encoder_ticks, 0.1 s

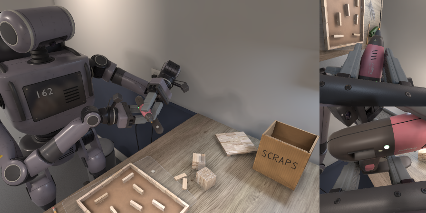R joints 48 -3 -54 98 -141 45 13, 444 202 179, 36 91 -19, 91 -39 -15, 50. L joints 52 38 -19 100 -84 81 47, 501 160 226, 28 -85 -46, -10 -50 86, 40. Torso joints 382. Camera 968 -277 612, -60 63 -49, 72 69 0
2596,2014,1432,3159,444,2555,2196,50,2636,2475,1836,3185,1088,2971,2578,40,382

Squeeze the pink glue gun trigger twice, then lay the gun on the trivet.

2593,2011,1432,3162,421,2557,2200,40,2644,2478,1831,3185,1084,2978,2604,30,382
